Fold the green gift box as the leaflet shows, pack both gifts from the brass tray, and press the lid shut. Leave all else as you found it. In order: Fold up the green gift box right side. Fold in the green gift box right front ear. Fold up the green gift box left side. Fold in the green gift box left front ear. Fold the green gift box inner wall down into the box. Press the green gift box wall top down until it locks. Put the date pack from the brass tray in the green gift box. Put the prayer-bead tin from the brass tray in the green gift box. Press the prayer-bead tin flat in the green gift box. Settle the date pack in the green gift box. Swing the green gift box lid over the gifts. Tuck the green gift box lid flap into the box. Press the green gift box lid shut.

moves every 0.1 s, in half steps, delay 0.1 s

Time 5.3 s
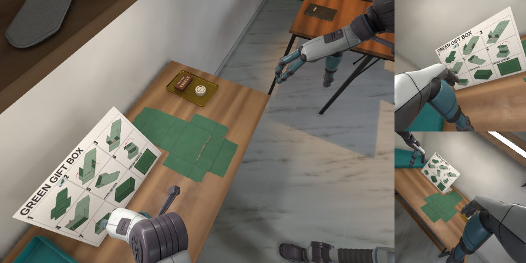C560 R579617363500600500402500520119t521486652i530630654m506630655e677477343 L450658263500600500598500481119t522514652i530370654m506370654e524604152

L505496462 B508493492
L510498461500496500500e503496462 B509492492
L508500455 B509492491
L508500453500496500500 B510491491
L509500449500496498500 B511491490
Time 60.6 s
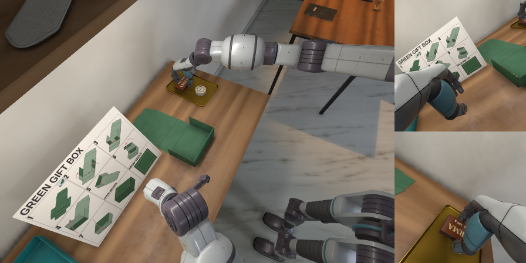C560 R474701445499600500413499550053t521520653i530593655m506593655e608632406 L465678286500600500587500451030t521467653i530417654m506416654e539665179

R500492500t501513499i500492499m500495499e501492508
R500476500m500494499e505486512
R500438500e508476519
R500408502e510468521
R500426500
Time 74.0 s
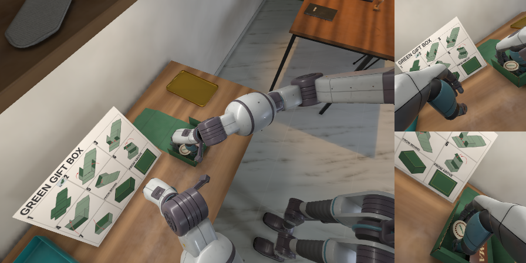C560 R479701343500600500412500548055t521521653i530597654m505595654e605655384 L465678286500600500587500451030t521467653i530417654m506416654e538665179

Ri500509500m501505500
hold
hold
Ri500498500
Ri500496500
Ri500495500
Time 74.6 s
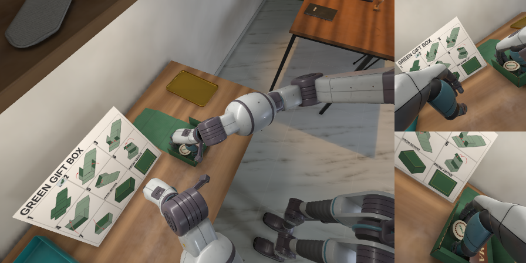C560 R479701343500600500412500548069t521514653i530606655m506601654e605655384 L465678286500600500587500451030t521467653i530417654m506416654e538665179

hold
hold
R500454500i500498500
R500410500
R498388504e478466522
R501408508496504500500t500498500i500502500m500502500e482470520 L502502500t500498500m500501500
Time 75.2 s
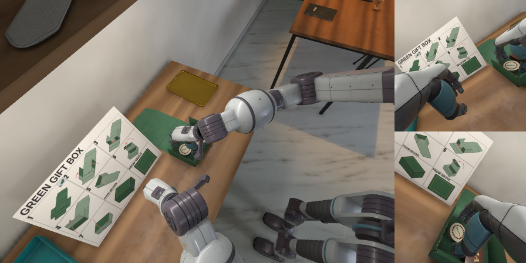C560 R479693343500600500412500548067t521514653i530601655m506602654e604653386 L465677286500600500587500451030t521467653i530417654m506416654e538665179

R499430530484512501500i500503500m500503500 L509502513t500497499i500499500m501500500
R499454552470522501500i500503500 L519504530t500494499i500502500m500501500
R501474572460530502500 L537502558t500499500m500502500
R503486581453534506500 L551504581t500499500i499500500m499500500
R502496585451536506500 L560504594t500495499i500503500m500502500
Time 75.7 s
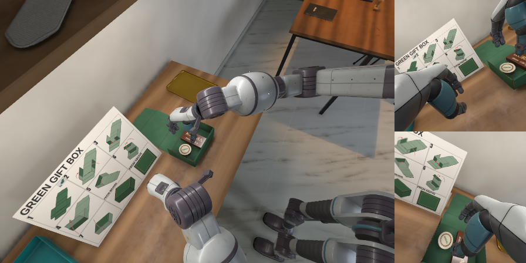C560 R479677349498599486418506556071t521512653i530604655m506604654e605650390 L467678290500600500587500451026t522463653i530417654m506417654e539667183

R499500582453536506500e541510508 L560506594t500501500i500499500m500499500
R493504578453536506500 L558506592t500499500i500502500m500501500
R489508575453536506500 L558506592t500504501i500500501
R485514577451536506500 L560506594
R481516577451538506500 L560506592500498500500t500501500i500501500m500501500
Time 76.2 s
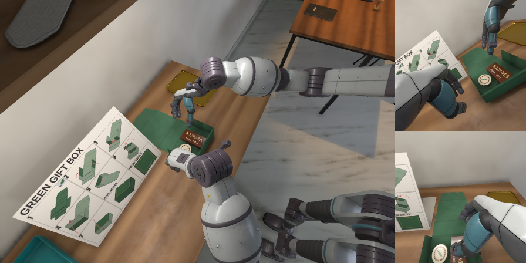C560 R477676370482583447439533572071t521512653i530604655m506604654e615653391 L483680315500600500587500451023t521462653i530419655m506418654e541673204

R477520574451538506500 L553510585t500499500i500502499e514510572
R474524570451538506500 L546522570t500495499i500505499m500501500e515508556
R470526568451538506500 L528542545t500499500i500501500m500502500e518510526
R468526565453538506500 L514562521t500498500i500501500m500501500
R470526564453538506500 L503574506t500502500i500498500
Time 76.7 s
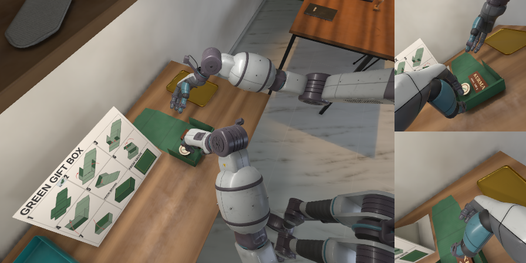C560 R471680386461556427458560568071t521512653i530604655m506604654e615658385 L494683333500600500588500452020t522461653i530422654m506419654e545676220

R472522560455536506500 L500570500t500501500i500501500m500501500
R482516539472524503500 L500548498t500497500i500504500m500504500
R493508513 Li500504500
Li500504500m500504500
Lt500497500i500504500m500504500
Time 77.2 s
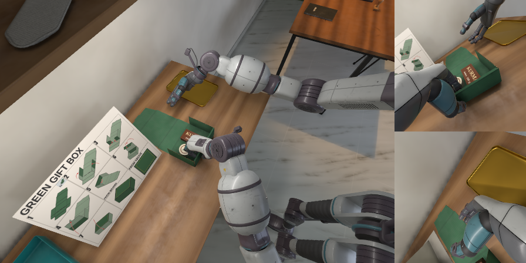C560 R463683399440529425472580553071t521512653i530604655m506604654e611660380 L495698335500600500587500451015t522460653i530425654m506423654e550679217

Lt500497500i500504500m500504500
Li500504500m500504500
Lt499497500i500499500m500505500
Lt499497500i500499500m500505500
Lt500497500m501500500
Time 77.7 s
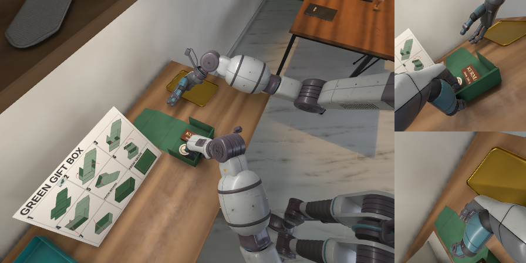C560 R463684399440529426472579554071t521512653i530604655m506604654e611660380 L495697335500600500587500452007t522456653i530429655m506429654e550678217

Lt500498499i500503499m500501499
Lt501492497i500507498m500503498
Lt501486495i500510496m500506497
Lt502485495i500510496m501506497
L500500500i499509497
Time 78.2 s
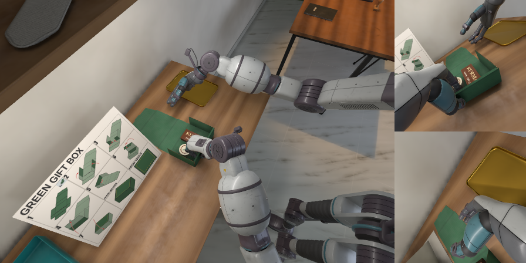C560 R463684398440529426472579554071t521512653i530604655m506604654e611660380 L495698335500600500587500451002t522453652i530431653m506431654e550679217

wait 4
L500498500
hold
hold
L502506498502500504500t502479492i500513495m500508497
L504510498505500507500t503478491i500514494
L506516497505500509500t503477491i500515494m500509496
L508520497505500511500
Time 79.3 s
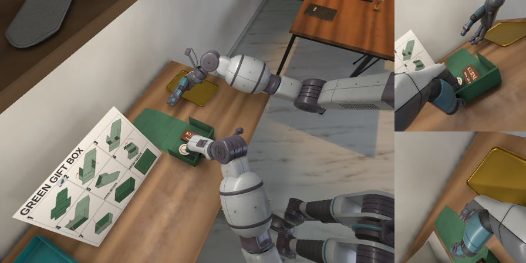C560 R463684399440529426472579554071t521512653i530604655m506604654e611660380 L495698335497600502587503452001t522452652i530431654m506431654e551679215

L511522495507500515500
L513524493511500517500
R498500502 L515526491512500521500e535510451
L517526489514500525500e539510447
L519528490515500530500e547510446
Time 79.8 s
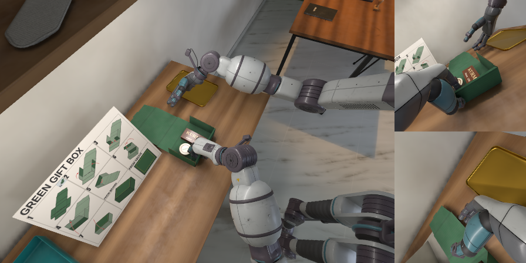C560 R464684398440529426472579554071t521512653i530604655m506604654e611660380 L497698334481598511585522453000t522451652i530431654m506430654e556680208

L517528489515500530500e549510450
L513528493508500519500
hold
hold
hold
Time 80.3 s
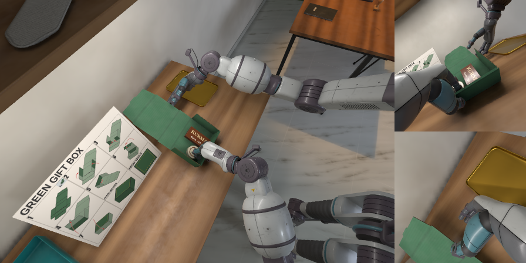C560 R464684398440529426472579554071t521512653i530604655m506604654e611661380 L499699333464591520580541456000t522451652i530431654m506430654e564682199

hold
R508492501509482509500t500502500i500497500m500497500 L489516505491500483500
R518486498520464518500t500505500m500499500 L483512509483500470500
R522482500528452523500t500502500i500499500 L479508512479500464500
R522484498528450523500t500502500i500499500m500499500 L483508511479500466500
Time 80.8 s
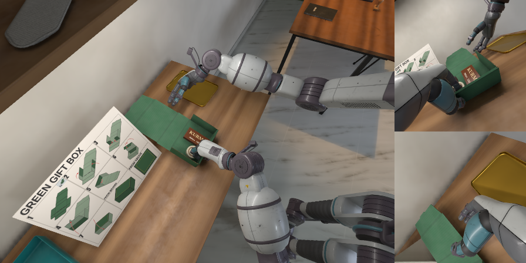C560 R467682397450532420458572556067t521515653i530601655m506603654e612660382 L498698334475596514584528454000t522451652i530431654m506430654e560682203

R524480498528452523500t500499500m500498500 L487506507483500468500
R524478496528452525500 L489504505484500474500
R525476492528452525500 L494502503488500479500e471490534
R525478490528452523500 L494500503491500483500t502484494i499512495m501507497
R520486480528452523500 L496500502495500489500t500494498i500504499m500502499
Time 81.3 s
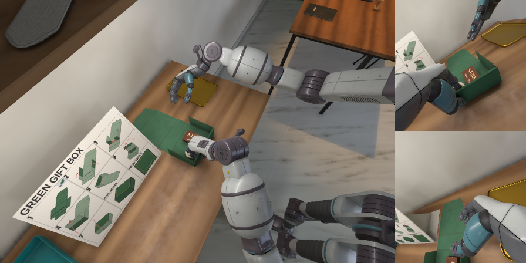C560 R474678396477546414424546545066t521515653i530601655m506601654e613656388 L496698335497600502587503452001t522452652i530431654m506430654e551679215

R515490465528450523500 Lt500499500i500499500m500499500
R514494455528450525500 L502500500t500500499
R516492453528450525500 Lt500500499i500499500m500499500
R516494451530448523500 L502500498i500499500m500499500
R516494451530448523500 L502498498t500500499i500499500m500498500
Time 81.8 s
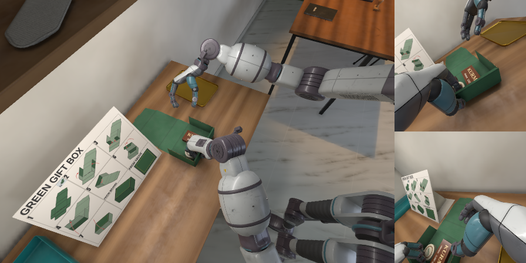C560 R480676387501565424403520515066t521515653i530601655m506601654e611653390 L496698335500600500588500452005t522454652i530429654m506429654e550679217

R517494449530446525500 L502486498t500505501i500495500m500494500
R519498449530446525500 L502470500t500510501i500492500m500492500
R517498449530446525500 L500452500
R517500449530448523500 L500444500t500506501
R515502449528450523500 L500442498i499499500
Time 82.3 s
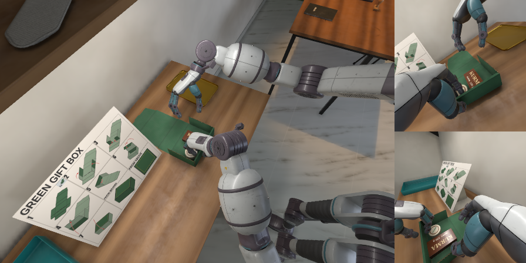C560 R484675376515585449404500472066t521515653i530601655m506601654e609651391 L496690335500600501588500452022t522463652i530421655m506420654e548678218

R514502451528452523500 L500444496t500502501i499499500m500499500
R512504453526454520500 L504458480
R512508455526454520500 L511474465i500499500
R512510453526454520500 L515488449e502500456
R512512451528452523500 L515496443
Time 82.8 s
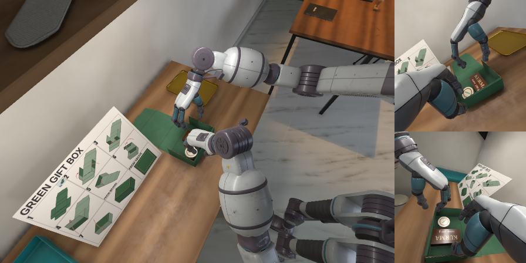C560 R488677365512597478425494435066t521515653i530601655m506601654e607650391 L497679330500600501588500452026t521465654i530419655m506419654e546677219

R513512449528452523500 L514498439
R514512453526454520500 L515500443
R509508471517470514500 L509500463
R503504488 L505500486
hold
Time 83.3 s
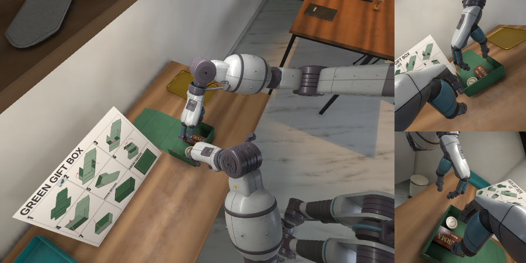C560 R490679356499600501452500412066t521515653i530601655m506601654e607650391 L501679318500600501588501452026t521465654i530419655m506419654e549677206

hold
hold
hold
hold
R502500498 L500502498
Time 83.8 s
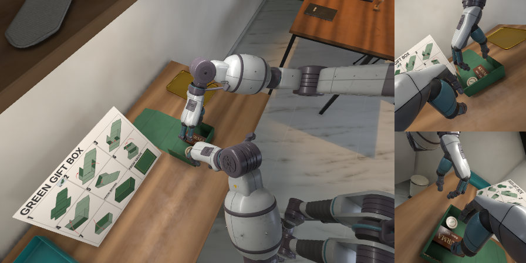C560 R490679356500600500452500412066t521515653i530601655m506601654e607650391 L501679318500600500588500452026t521465654i530419655m506419654e548677206

hold
hold
hold
R479532512t500501500
R460564522500498500500t500502500i500498500m500499500 L500500500
R460588522t500503500
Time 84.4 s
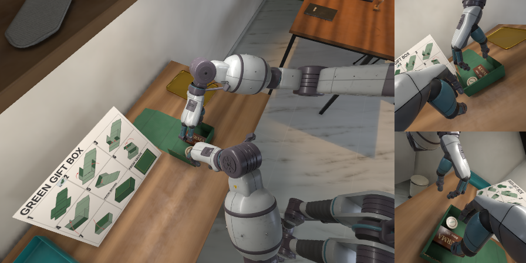C560 R489681356499600500452500413066t521515653i530601655m506601654e606650390 L501679318500600500588500452026t521465654i530419655m506419654e549677206

R475586514t501507500i500496500m500498500
R489574505t500501500i500499500m499500500
R498554500t500499500m500499500
R500528500i500501500
R502512500
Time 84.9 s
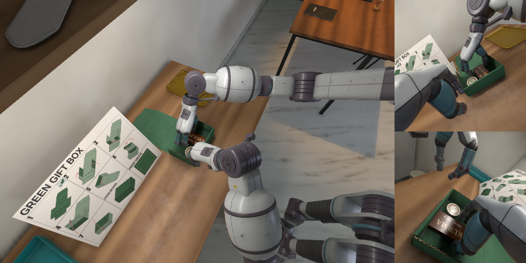C560 R483700359500600499452500412061t521518653i530598655m506600654e603653385 L501679318500600500588500452026t521465654i530419655m506419654e549677206

hold
Rt500502500i500498500m500499500
R500502500t500505500i500495500m500495500
Rt500509500i500492500m500492500
Rt500505500i500495500m500494500
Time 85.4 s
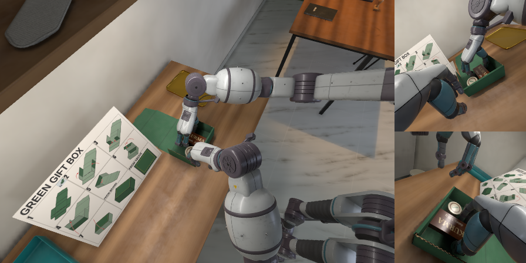C560 R483701359500600500452500412060t521518653i530598655m506599654e603653385 L500679318500600500588500452026t521465654i530419655m506419654e549677206

Rt500499500i500499500m500495500
Rt500503500i500498500m499500500
Rt501508499i500495499m500499499
Rt501513498i500493499m500498499
Rt501513498
R494496501t501513498i500492499m500496499
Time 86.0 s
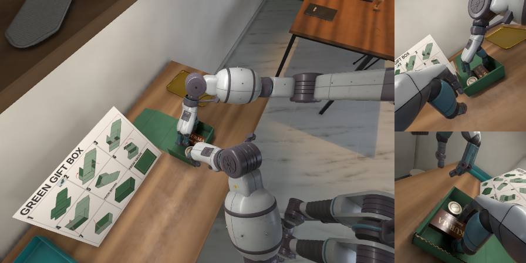C560 R483701360500600500452500412051t521521653i530592654m506593654e603653385 L501679318500600500588500452026t521465654i530419655m506419654e549677206

R489494505
R485496507
R489504507t500509499i500494499m500497500
R494504503t500503500i500498500m500499500
Rt500499500i500501500m500501500
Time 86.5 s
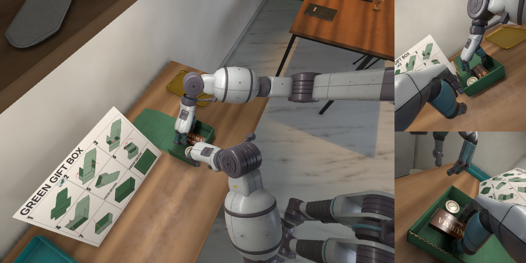C560 R481701361500600500452500412051t521522653i530592655m506593654e601652384 L500679318500600500588500452026t521465654i530419655m506419654e549677206

hold
Rt500499500i500501500m500501500
Ri500501500m500501500
Rt500497500i500503500m500503500
Rt500495500i500506500m500505500
Rt500496500i500505500
Rt500499500
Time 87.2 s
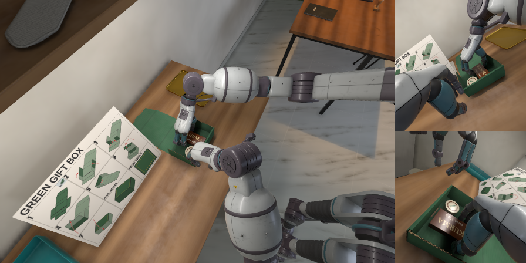C560 R481701361500600500452500412061t521516653i530598655m506598654e601652384 L501679318500600500588500452026t521465654i530419655m506419654e549677206

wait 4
R498502502
hold
hold
R500500500
hold
hold
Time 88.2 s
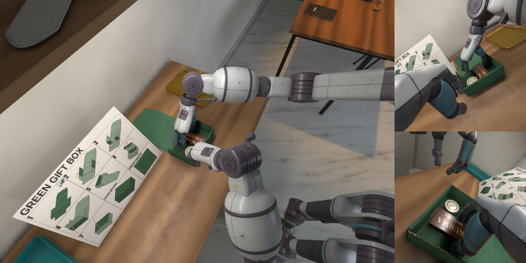C560 R481701361500600500452500412063t521516653i530600655m506599654e600652384 L501679318500600500588500452026t521465654i530419655m506419654e549677206

R500454500
R500410500t500499500i500501500m500502500
R500392504500502500500t500495500i500504500m500505500
R501418506496506496500i500504500 Lt500499500i500501500m500501500
R500442518487518489500t500497500i500503500 L499504510
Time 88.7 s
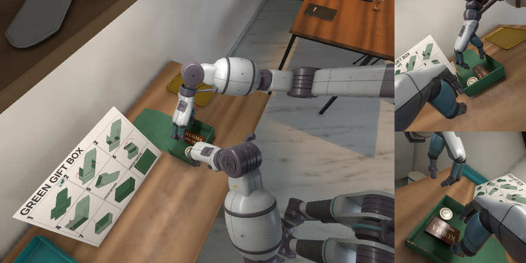C560 R481686361500600500452500413068t521514653i530602655m506603654e600649388 L501679318500600500588500452026t521465654i530419655m506419654e548677206

R495456532480532482500 L494502526
R496474540474542478500 L485506555
R496486544472546477500 L481512579500498500500t500498500i500501500m500501500
R498490542474546478500 L481522581t500496499i500502500
R498494542476544480500 L486536563t500499500i500501500m500501500
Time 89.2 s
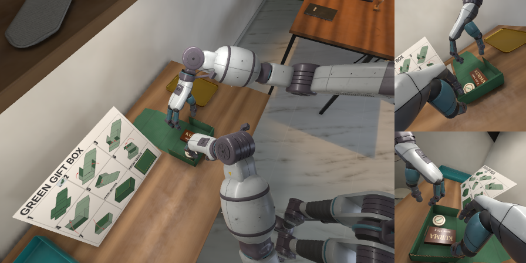C560 R480677369512597479427495432072t521512653i530604655m506604654e599647390 L497681329500600500588500452023t521464654i530420655m506420654e547677215

R496496540476544480500 L493552532e505502511
R496498540474546478500 L497564510t500499500i500501500m500502500
R494500544472550477500e516502505 L500562498t500495500i500505500m500505500
R494502548470552475500e520504506 L500550498m500505500
R495504554468556475500 L500528500t500495500i500505500m500505500
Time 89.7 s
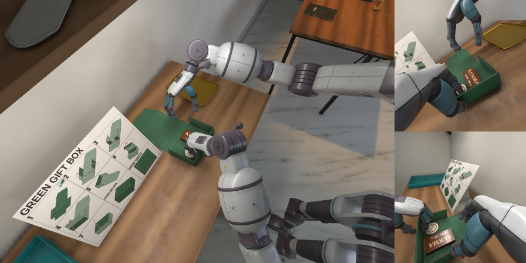C560 R479676378516586451405500468072t521512653i530604655m506604654e602648390 L496694335500600500588500452016t522460653i530424655m506424655e549678219

R495508554466558473500 Lt500495500i500505500m500505500
R495510552468556473500 Lt500495500i500505500m500505500
R496506548470552475500 Lt500495500i500505500m500502500
R496508544472552475500 Lt499500500m500499500
R496508542472550475500 Lt500491496i500506497m500504498
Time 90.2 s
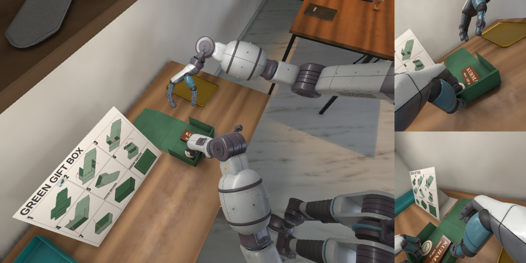C560 R477676390504565424403520513072t521512653i530604655m506604654e607650391 L496696335500600500588500452004t522454654i530430655m506429655e550679218

R496508542472550477500 Lt502481493i500512495m501507497
R496508540472550477500 Lt503473489i499517493m501509496
R490514527472550477500 L502506498502500504500t503475490i499516493
R481518514472548477500 L504510498503500506500t503475490i499516493m500508496
R473522506472548477500 L506516497503500508500
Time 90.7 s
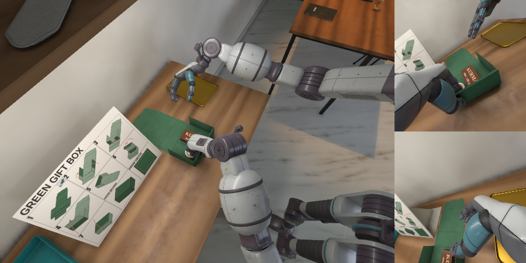C560 R474678398479546414423546543072t521512653i530604655m506604654e612653390 L496697335498600501588502453001t521452652i529431654m506431654e550679217

R474524504474548476500 L506520497505500511500
R472524503474548476500 L511522493509500515500
R474522504474548478500 L515522491510498521500
R472520501472548477500 L517522489512500523500
R474516502474544478500 L515522489512500523500
